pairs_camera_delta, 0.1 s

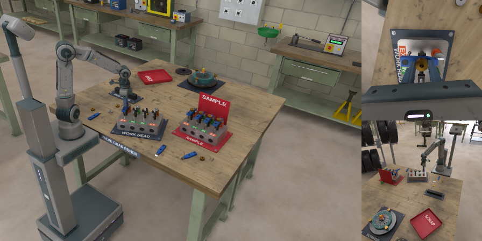R -367 -113 1794, -7 84 54, 5 -54 84, 28. Base. Camera 2050, 6 -83 -55

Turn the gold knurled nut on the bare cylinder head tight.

rotation rx=-0.1 ry=+1.2 rz=+0.8 grip=-9 | base forward=+0 left=+0 turn_left=+0.0
